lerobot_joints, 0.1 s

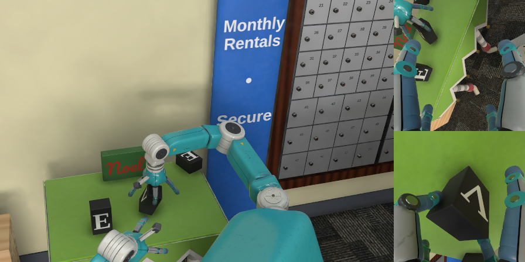R joints 115 69 -69 105 -83 100 -63, 544 -238 677, 10 -9 -99, 59 -80 13, 62, tips 0 -38 123, 81 0 120, 0 37 123, -82 0 120. L joints 88 54 -16 137 -84 85 -66, 395 74 770, 19 -72 -67, -97 -26 0, 126, tips 0 73 123, 73 0 123, 0 -73 123, -73 0 123. Torso joints 47. Camera -173 897 1769, 38 -76 -53, -88 -47 4
{"right_j1.pos": 114.5, "right_j2.pos": 68.6, "right_j3.pos": -68.5, "right_j4.pos": 105.1, "right_j5.pos": -82.9, "right_j6.pos": 99.8, "right_j7.pos": -63.4, "right_grip.pos": 49, "right_thumb_x.pos": 0.0, "right_thumb_y.pos": -37.9, "right_thumb_z.pos": 122.9, "right_index_x.pos": 80.6, "right_index_y.pos": 0.0, "right_index_z.pos": 119.6, "right_middle_x.pos": 0.0, "right_middle_y.pos": 37.4, "right_middle_z.pos": 123.1, "right_ring_x.pos": -81.6, "right_ring_y.pos": 0.0, "right_ring_z.pos": 119.6, "left_j1.pos": 87.8, "left_j2.pos": 53.9, "left_j3.pos": -15.5, "left_j4.pos": 137.2, "left_j5.pos": -83.6, "left_j6.pos": 85.0, "left_j7.pos": -65.5, "left_grip.pos": 100, "left_thumb_x.pos": 0.0, "left_thumb_y.pos": 72.7, "left_thumb_z.pos": 123.1, "left_index_x.pos": 72.8, "left_index_y.pos": 0.0, "left_index_z.pos": 123.1, "left_middle_x.pos": 0.0, "left_middle_y.pos": -72.8, "left_middle_z.pos": 123.1, "left_ring_x.pos": -72.8, "left_ring_y.pos": 0.0, "left_ring_z.pos": 123.1, "t1.pos": 46.8}

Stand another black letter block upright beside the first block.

{"right_j1.pos": 117.2, "right_j2.pos": 63.9, "right_j3.pos": -68.8, "right_j4.pos": 99.5, "right_j5.pos": -82.1, "right_j6.pos": 104.0, "right_j7.pos": -71.5, "right_grip.pos": 38, "right_thumb_x.pos": 0.0, "right_thumb_y.pos": -29.8, "right_thumb_z.pos": 121.2, "right_index_x.pos": 77.4, "right_index_y.pos": 0.0, "right_index_z.pos": 121.2, "right_middle_x.pos": 0.0, "right_middle_y.pos": 27.1, "right_middle_z.pos": 120.3, "right_ring_x.pos": -81.4, "right_ring_y.pos": 0.0, "right_ring_z.pos": 119.0, "left_j1.pos": 87.7, "left_j2.pos": 53.9, "left_j3.pos": -15.5, "left_j4.pos": 137.2, "left_j5.pos": -83.6, "left_j6.pos": 85.0, "left_j7.pos": -65.6, "left_grip.pos": 100, "left_thumb_x.pos": 0.0, "left_thumb_y.pos": 72.7, "left_thumb_z.pos": 123.1, "left_index_x.pos": 72.8, "left_index_y.pos": 0.0, "left_index_z.pos": 123.1, "left_middle_x.pos": 0.0, "left_middle_y.pos": -72.8, "left_middle_z.pos": 123.1, "left_ring_x.pos": -72.8, "left_ring_y.pos": 0.0, "left_ring_z.pos": 123.1, "t1.pos": 46.9}
